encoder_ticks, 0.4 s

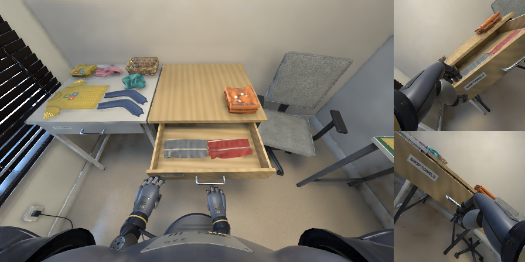R joints -31 19 -45 104 -97 -42 102, 294 -60 701, 59 7 -81, 80 10 59, 0, tips 15 42 124, 21 52 125, 4 50 125, -12 51 122, -28 53 109. L joints -40 43 -38 136 -66 -45 81, 282 151 814, 50 -8 -86, -85 14 -50, 42, tips 15 -18 125, 21 -75 125, 4 -75 126, -13 -76 121, -28 -78 109. Torso joints 703. Base. Head 0 52. Camera 125 0 1408, 61 0 -79, 0 -100 0
1700,2267,1537,3229,940,1574,3210,0,15,42,124,21,52,125,4,50,125,-12,51,122,-28,53,109,1596,2536,1617,3597,1296,1532,2966,42,15,-18,125,21,-75,125,4,-75,126,-13,-76,121,-28,-78,109,703,0,0,2048,2049,2640

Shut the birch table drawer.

1712,2261,1545,3226,956,1586,3197,0,15,45,123,21,49,124,4,49,125,-12,51,122,-28,54,109,1596,2536,1617,3597,1296,1532,2966,43,15,-18,125,21,-75,125,4,-75,126,-13,-76,121,-28,-78,109,703,0,0,2048,2047,2640
